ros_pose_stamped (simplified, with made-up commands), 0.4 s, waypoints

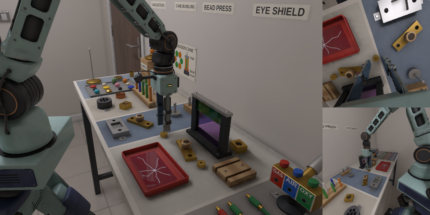R 415 171 58, -1 0 -100, -36 93 0, 41. Base. Camera 399 -592 461, 1 91 -41, 100 -2 -1
pose: {position: {x: 0.4151, y: 0.1708, z: 0.0575}, orientation: {x: 0.184, y: -0.983, z: -0.002, w: 0.003}}
gripper: {position: 0.0415}
base: {forward: 0.0000, left: 0.0000, turn_left: 0.000}

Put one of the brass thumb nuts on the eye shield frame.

pose: {position: {x: 0.4148, y: 0.1695, z: 0.0244}, orientation: {x: 0.182, y: -0.983, z: -0.002, w: 0.002}}
base: {forward: -0.0001, left: 0.0000, turn_left: 0.000}
